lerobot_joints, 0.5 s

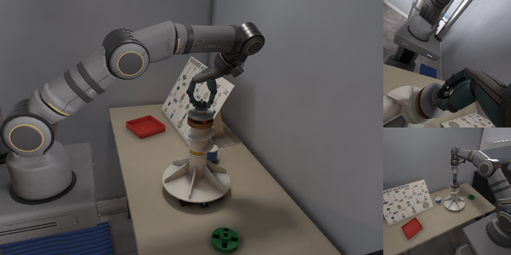R joints 5 46 16 47 14 115 -134, 486 73 310, 0 0 -100, -83 56 0, 25, tips 14 20 105, 18 57 105, 3 58 105. Torso joints 500. Base. Camera 193 -678 657, 30 83 -47, 95 -31 5
{"j1.pos": 4.6, "j2.pos": 46.3, "j3.pos": 15.8, "j4.pos": 47.4, "j5.pos": 14.5, "j6.pos": 114.9, "j7.pos": -133.6, "grip.pos": 31, "thumb_x.pos": 14.1, "thumb_y.pos": 19.9, "thumb_z.pos": 104.5, "index_x.pos": 18.2, "index_y.pos": 57.4, "index_z.pos": 105.2, "middle_x.pos": 3.4, "middle_y.pos": 58.2, "middle_z.pos": 104.9, "t1.pos": 500.2, "forward.pos": 0.0, "left.pos": 0.0, "turn_left.pos": 0.0}

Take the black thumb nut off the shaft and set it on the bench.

{"j1.pos": 12.9, "j2.pos": 19.4, "j3.pos": 10.5, "j4.pos": 87.9, "j5.pos": 35.3, "j6.pos": 72.9, "j7.pos": -95.9, "grip.pos": 44, "thumb_x.pos": 13.1, "thumb_y.pos": 14.9, "thumb_z.pos": 104.5, "index_x.pos": 17.2, "index_y.pos": 63.4, "index_z.pos": 105.2, "middle_x.pos": 3.4, "middle_y.pos": 63.2, "middle_z.pos": 104.9, "t1.pos": 500.2, "forward.pos": -0.2, "left.pos": 0.1, "turn_left.pos": 0.0}
